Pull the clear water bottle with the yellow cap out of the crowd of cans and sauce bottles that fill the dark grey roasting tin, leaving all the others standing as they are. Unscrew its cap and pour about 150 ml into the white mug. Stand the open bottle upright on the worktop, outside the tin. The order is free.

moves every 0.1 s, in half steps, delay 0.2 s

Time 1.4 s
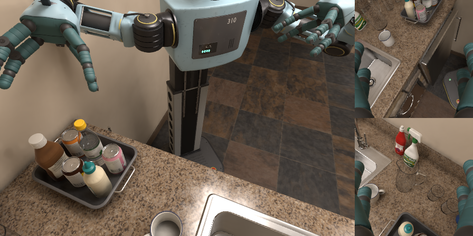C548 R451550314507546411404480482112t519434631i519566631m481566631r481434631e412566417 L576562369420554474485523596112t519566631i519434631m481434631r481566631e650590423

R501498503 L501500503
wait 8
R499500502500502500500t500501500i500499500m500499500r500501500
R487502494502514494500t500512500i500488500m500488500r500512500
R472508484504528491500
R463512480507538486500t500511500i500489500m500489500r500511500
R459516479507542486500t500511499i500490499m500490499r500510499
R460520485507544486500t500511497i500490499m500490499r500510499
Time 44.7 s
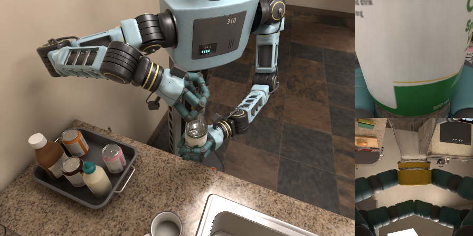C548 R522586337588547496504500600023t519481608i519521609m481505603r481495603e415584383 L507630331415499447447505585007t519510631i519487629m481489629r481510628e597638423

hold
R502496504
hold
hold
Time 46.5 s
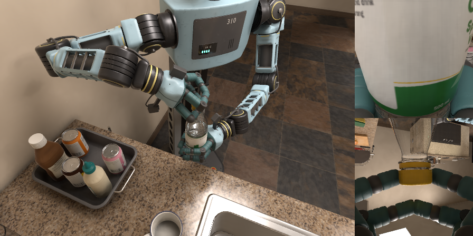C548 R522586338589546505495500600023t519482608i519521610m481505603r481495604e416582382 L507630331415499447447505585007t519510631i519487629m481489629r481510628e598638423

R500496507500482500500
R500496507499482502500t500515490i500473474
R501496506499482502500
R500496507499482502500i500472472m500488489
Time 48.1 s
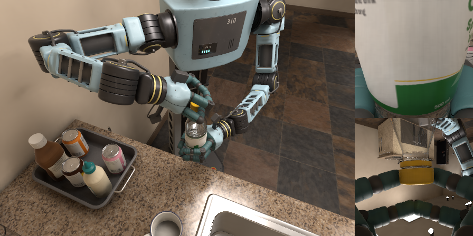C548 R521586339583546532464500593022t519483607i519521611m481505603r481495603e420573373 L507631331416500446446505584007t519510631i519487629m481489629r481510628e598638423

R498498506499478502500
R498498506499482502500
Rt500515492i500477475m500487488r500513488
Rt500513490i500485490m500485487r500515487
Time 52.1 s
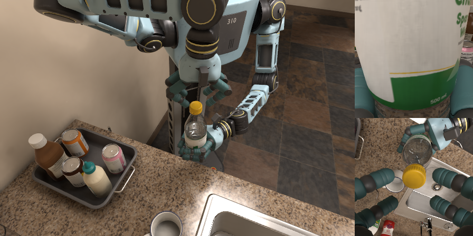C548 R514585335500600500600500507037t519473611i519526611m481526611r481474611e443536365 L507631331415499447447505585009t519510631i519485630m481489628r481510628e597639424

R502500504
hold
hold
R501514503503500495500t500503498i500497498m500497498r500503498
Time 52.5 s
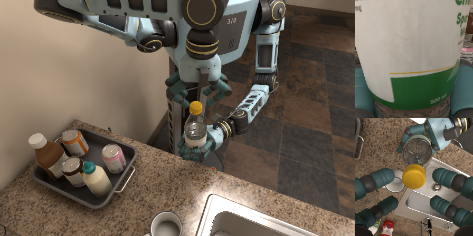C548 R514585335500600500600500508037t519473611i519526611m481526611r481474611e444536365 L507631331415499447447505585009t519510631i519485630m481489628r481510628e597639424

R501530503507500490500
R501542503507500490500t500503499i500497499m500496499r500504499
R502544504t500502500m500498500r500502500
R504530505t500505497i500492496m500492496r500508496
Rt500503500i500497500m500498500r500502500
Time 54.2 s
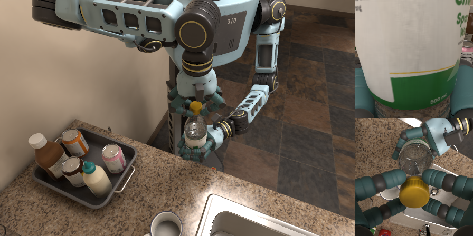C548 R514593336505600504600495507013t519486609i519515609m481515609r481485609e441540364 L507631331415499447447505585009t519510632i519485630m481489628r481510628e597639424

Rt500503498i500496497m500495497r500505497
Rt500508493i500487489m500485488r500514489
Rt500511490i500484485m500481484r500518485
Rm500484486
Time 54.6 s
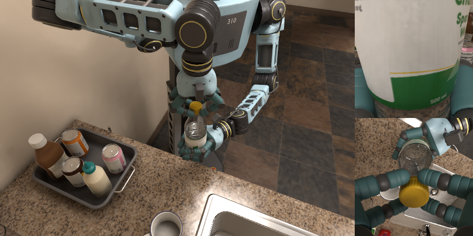C548 R514593336505600504600495507006t519489609i519511609m481514610r481487609e441540364 L507631331415499447447505585009t519510632i519485630m481489628r481510628e597639424

Rt500510493i500485488m500485487r500516487
Rt500510493i500484486m500484486r500517485
Rt500511491i500483483m500482483r500519482
Ri500482482m500482482r500519481
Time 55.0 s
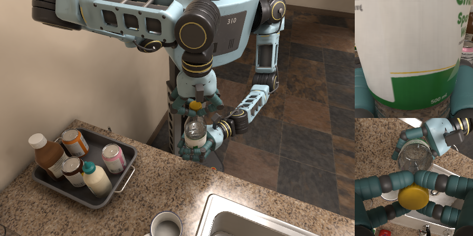C548 R514593336505600504600495507000t519493605i519507606m481508606r481491607e441540364 L507630331415499447447505585009t519510632i519485630m481489628r481510628e597638423

Rm500482482
hold
hold
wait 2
R499492504
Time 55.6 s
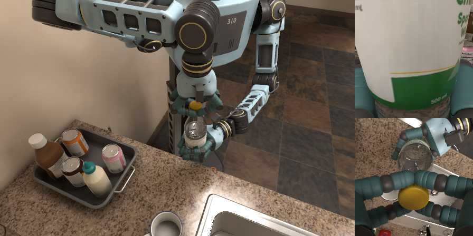C548 R514594336505600504600495507000t519493606i519507606m481507606r481492606e441540364 L507630331415499447447505585009t519510632i519485630m481489628r481510628e597638423

hold
hold
hold
R502494504498490499500
R502494504498480499500
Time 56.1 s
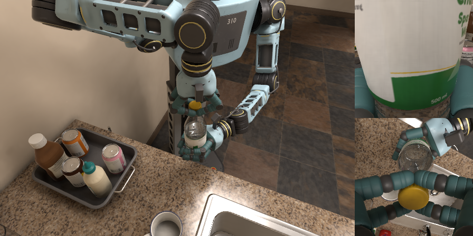C548 R514593336505600504600495507000t519493606i519507606m481507606r481492606e441540364 L507630331415500447447505585009t519510632i519485630m481489628r481510628e598638423

R502494504498472499500
R502494504498470499500
R502494504498470499500
R501494506498470499500t500511491i500482482m500482483r500520481e497510493
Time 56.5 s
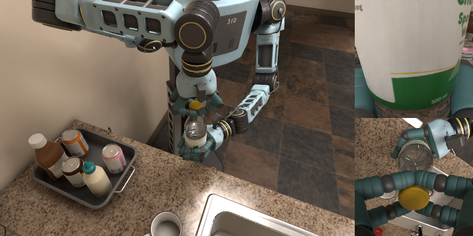C548 R514593336505600503598494518000t519495605i519506606m481506606r481492607e441540364 L507630331416499447447505584009t519510631i519485630m481489628r481510628e598638423

R499494504498470499500
R499494504498470499500
R501494503498470499500
R502494504498470499500t499510493i500481482m500485485r500520482
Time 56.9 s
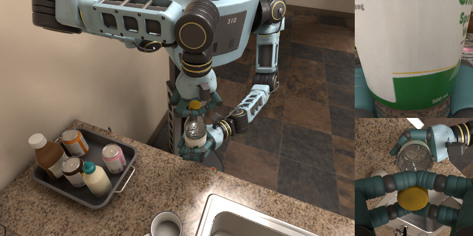C548 R514594336505600504594494535000t519497604i519506606m481502605r481493606e440541363 L507630331416500446446505584009t519510632i519485630m481489628r481510628e598638423

R502492504498468499500
R501492506498468499500
R499494504
R499494504500486500500t500510492i500480481m500485483r500521480
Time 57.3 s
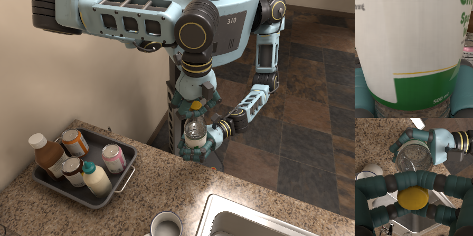C548 R514593336506600503587493549000t519498605i519506606m481501606r481493607e440542363 L507630331416500445445505584008t519510631i519485630m481489628r481510628e598638423

hold
hold
hold
Rt500509493i500481483m500486485r500519482
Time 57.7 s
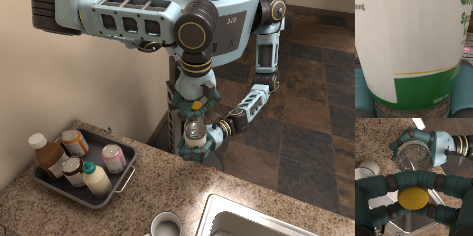C548 R514593336506600503583493555000t519498605i519506606m481501606r481493607e440542362 L507631331416500445445505584008t519510631i519485630m481489628r481510628e598638423

Rt500503497i500489492m500494493r500512491
Rt500496502i500499500m500504501r500501500
Rt500493504i500503502m500508503r500497502
Rt499493504i500503502m500508503
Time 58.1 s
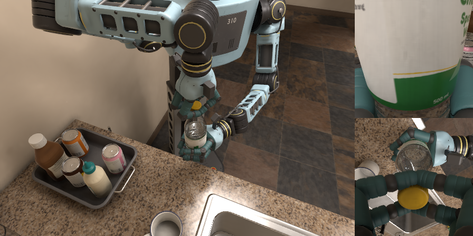C548 R514593336506600503583493555000t519497605i519507607m481503606r481493608e440542362 L507631331416500445445505584008t519510631i519485630m481489628r481510628e598638423

Rt499494503
Rt500495502i500501500m500504501
Rt500496502m500503501
Ri500499499
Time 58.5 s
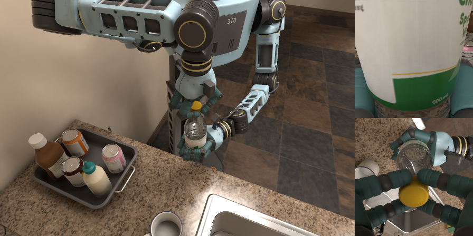C548 R514593336506600504583493556005t518490609i519511610m481510609r481489610e440542363 L507631331416500446446505584008t519510631i519485630m481489628r481510628e597638424

Rt500499501
Rt500500499i500498498m500500499r500502498
Rt500504497i500494496m500495497r500505496
Rt500506495i500491493m500491494r500509494
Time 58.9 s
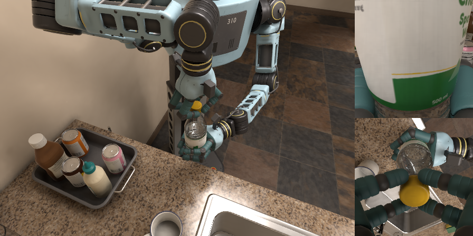C548 R514593336506600504582493556008t519487610i519512610m481511610r481490610e440542362 L507631331415499447447505585008t519510631i519485630m481489628r481510628e597638424

Rt500508494i500488491m500489492r500511492
Rt500507495i500489492m500491493
Rt500505497i500491494m500492495r500508494
R501500503t500504498i500492495m500494496r500506495
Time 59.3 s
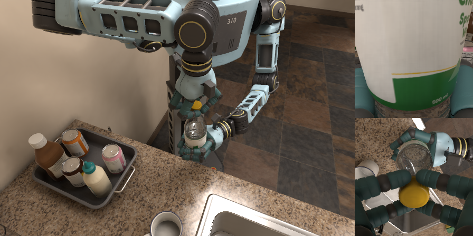C548 R514593336506600504582493556003t519490607i519509608m481508607r481492608e440542362 L507631331415499447447505585008t519510631i519485630m481489628r481510628e597638423

Ri500494496m500495497r500505496
Rt500503499r500504497
Ri500495497m500496498
Rt500502499m500497498r500504498
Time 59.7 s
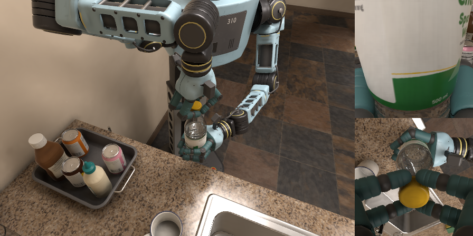C548 R514593336506600504582493556003t519490608i519510608m481508608r481492608e440542362 L507631331415499447447505585008t519510631i519485630m481489628r481510628e597638423

Ri500496498r500503498
Rm500498498
R501498506500490500500t500502499i500497498m500498499
R499498504498480499500r500503498
R499498504498472499500i500496498
R501498503498468499500i500495497m500497498
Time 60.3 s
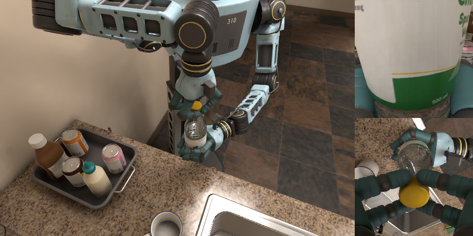C548 R514593336505600504582493557004t519490609i519510609m481509608r481491609e440542362 L507631331415499447447505585008t519510631i519485630m481489628r481510628e597638424

R502496504498466499500r500504498
R502496504497466498500e500510493
R502496504497466498500i500495497m500498499
R501498503497466498500r500504498
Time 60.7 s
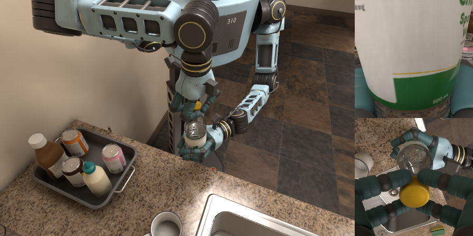C548 R514593336505600504570493571005t519490609i519511610m481508608r481490609e440543362 L507631331416499447447505584008t519510631i519485630m481489628r481510628e597638424

R499496504497474501500t500501499m500501500
Ri500495497r500503498
Ri500495498m500503501r500502499
R502498504
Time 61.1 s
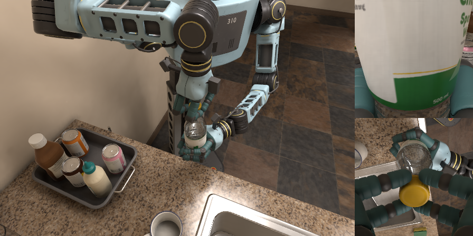C548 R514593336506600504556494583006t519490608i519513610m481506607r481491609e440544361 L507631331416499446446505584008t519510631i519485630m481489628r481510628e597638424

Rt500499500i500496498
Rt500501499i500493496m500500499r500504498
Rt500506495i500485489m500492494r500511491
Rt500512490i500478480m500485487r500518483
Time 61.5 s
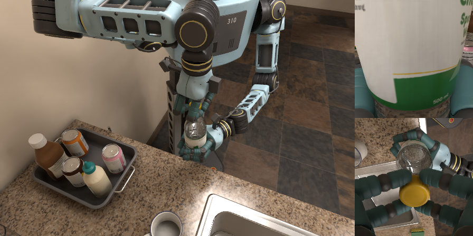C548 R514593336505600504555494584007t519490609i519513610m481507608r481491609e440544361 L507631331416500446446505584008t519510631i519485630m481489628r481510628e597638424

Rt500514487i500475474m500482482r500521478
Ri500477477r500519480
Rm500486484r500517482
Rt500511490i500479478
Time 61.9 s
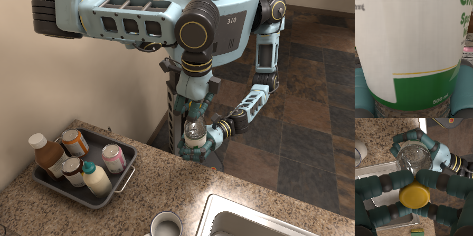C548 R514593336505600504554494584001t519493606i519509608m481502605r481495606e440544361 L507630331416500446446505584008t519510631i519485630m481489628r481510628e597638423

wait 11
R501494503498490499500
R501494503498482499500
R501494503498474499500t500512490i500478478m500485484r500518482
R501494506498474499500
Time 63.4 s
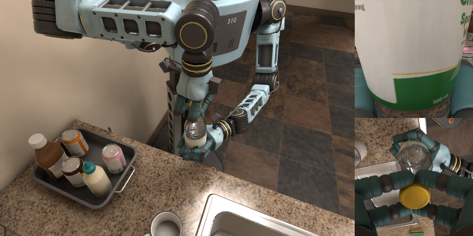C548 R514593336505600504553494584000t519493606i519509608m481502605r481496606e440544361 L507630331416500446447505584008t519510631i519485630m481489628r481510628e598638423

R501494506498480499500
hold
hold
hold
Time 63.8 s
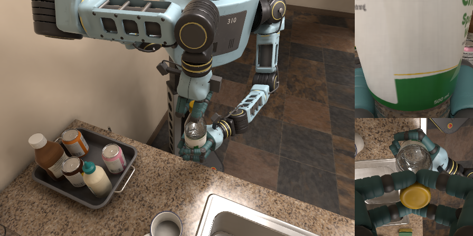C548 R514593336505600504542494590000t519495605i519509609m481502605r481495606e440544361 L507630331416500446446505584008t519510631i519485629m481489628r481510628e598638423

R501494503498488499500t500511491i500477477
R501492503498476499500t500508495i500481484m500489490r500514488
R501492503497464498500t500501500i500491494m500499498r500504497
R501492503496454499500t500496503i500499500m500507503r500496502
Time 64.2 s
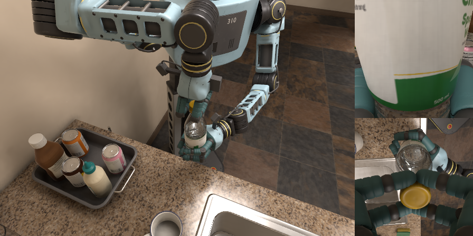C548 R514593336505600504540494591000t519495605i519509609m481502605r481495606e440544361 L507630331416500446446505584008t519510631i519485629m481489628r481510628e598638424

R502492504494450498500t500496502i500500499m500509503r500495502e499510494
R502494504497450498500t499497502m500509503r500496502
R501496503497452498500i500498498m500507502
R499496504497452498500i500497498m500506502r500497502
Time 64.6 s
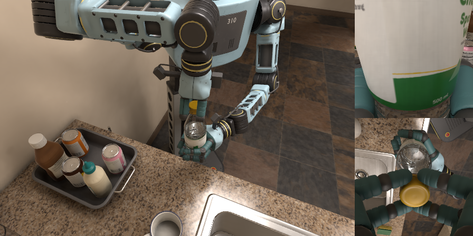C548 R514593336505600504518495598005t519490609i519512610m481506608r481492608e440545361 L507631331416500446446505584008t519510631i519485629m481489628r481510628e598638423

R499496504497452498500m500504501
R501496506497452498500i500496497r500498501
R501496506498452499500t500501500
R502498504498454499500m500501500r500499500
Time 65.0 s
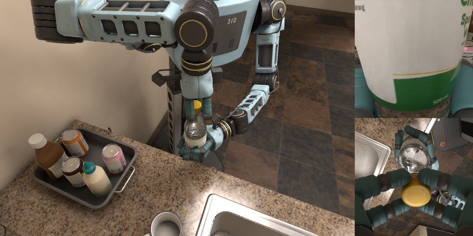C548 R514592335505600503488497599006t518489610i519511610m481512610r481489610e440546360 L507631331415500447447505585008t519510632i519486629m481489628r481510628e597638423

R501498503498468499500t501501500
Ri500497497m500499500r500500499
Rr500501499
R501496506t500501499
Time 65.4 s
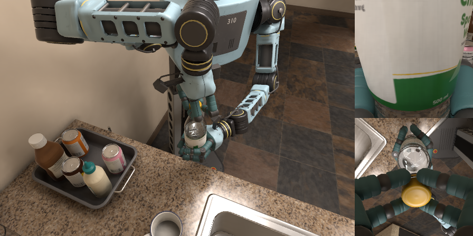C548 R514592336505600504462498592005t518489610i519510610m481512610r481488610e440547360 L507631331415499447447505585008t519510632i519486629m481489628r481510628e597638423

Ri500497497m500499500
Rt500506499i500493498m500495500r500505500
R501496503500494500500i500494499
R501498503498484499500m500495500r500505500e501508496
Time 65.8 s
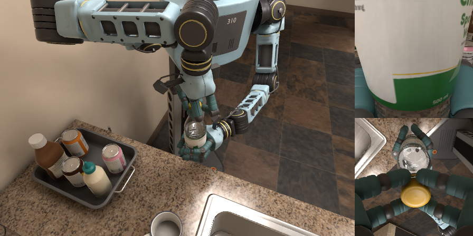C548 R514592336506600504460499592004t519490609i519510610m481511609r481488609e440547360 L507631331415500447447505585008t519510632i519486629m481489628r481510628e597638423

R501498503497458498500m500494499r500506499
R499498504494430498500t500504497i500494495m500494496r500506496
R499498504494406498500t500507495i500490492m500491493r500509493e501512491
R501498506494394498500t500508493i500487489m500488490r500512490
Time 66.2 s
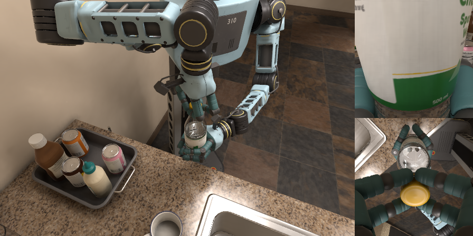C548 R514592336506600504451500587001t519492611i519509612m481510611r481490611e439548359 L507631331415499447447505585008t519510632i519486629m481489628r481510628e597638423

R502498504495388497500i500488490
R501498503493386496500
R501498503493386496500
R501496503493386496500
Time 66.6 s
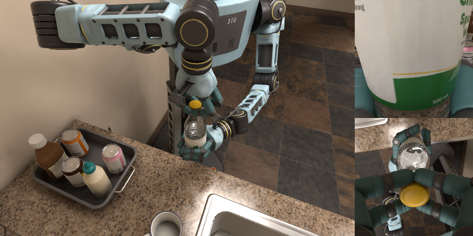C548 R514592336505600504410503544000t519493609i519507610m481509610r481491610e440549358 L507631331415499447447505585008t519510632i519486629m481489628r481510628e597638423

R501496503493388496500
R502498504493386496500
R501498506493386496500e499496504
R499498504493386496500
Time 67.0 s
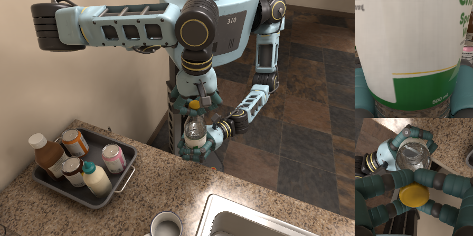C548 R514592336505600504403506476000t519494609i519507610m481509610r481491610e440550358 L507631331415500447447505585008t519510631i519485630m481489628r481510628e597638423

R499496504493386496500
R501496503493386496500
R501498503493386496500e500498500
R501498503495388497500
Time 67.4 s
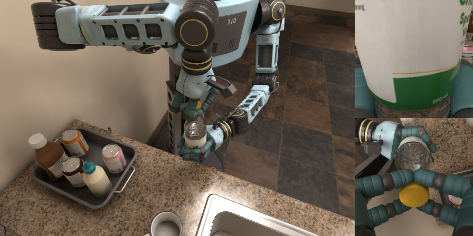C548 R514592336505600503441506420000t519494609i519507610m481509610r481491610e439550358 L507631331415500447447505585008t519510632i519485630m481489628r481510628e598639423

R502498504495388497500
R502498504495386497500
R502498504493386496500
R501498503493386496500
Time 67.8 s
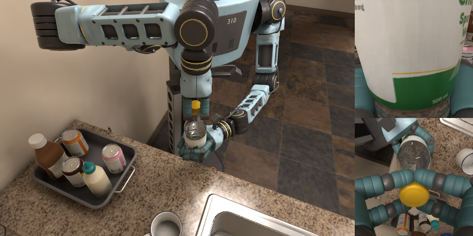C548 R514592336505600504506503400000t519494609i519507610m481509610r481491610e440550358 L507631331415500447447505585008t519510631i519485630m481489628r481510628e597638423

R499498504493386496500
R499498504495392497500
R501496503497424498500
R501492503
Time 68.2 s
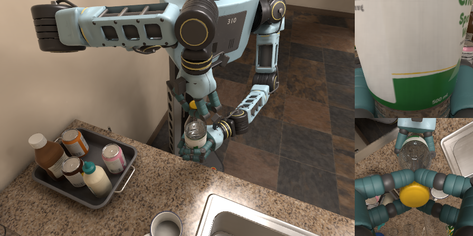C548 R514592336506600503568499427000t519494609i519507610m481509610r481491610e439551358 L507631331415499447447505585008t519510631i519485630m481489628r481510628e597638423

R502490504
R502490504
hold
hold
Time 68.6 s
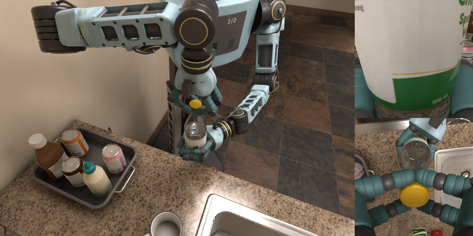C548 R514591336505600504589497454000t519494609i519507610m481509610r481491610e440551357 L507631331415499447447505585008t519510631i519485630m481489628r481510628e597638423

hold
R501484503
R496472502
R484460502500506500500
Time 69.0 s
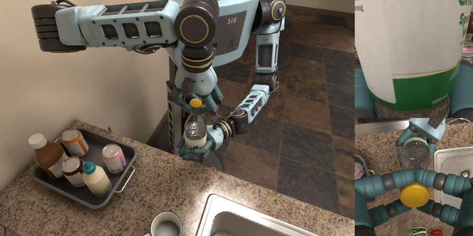C548 R514591336505600504588497453000t519494609i519507610m481509610r481491610e440550357 L507631331415499447447505585008t519510631i519485630m481489628r481510628e597638423

R467460499499514502500
R438474495499526502500
R418496493499536502500 L503498502
R412520491501542503500 L515498503500500500500
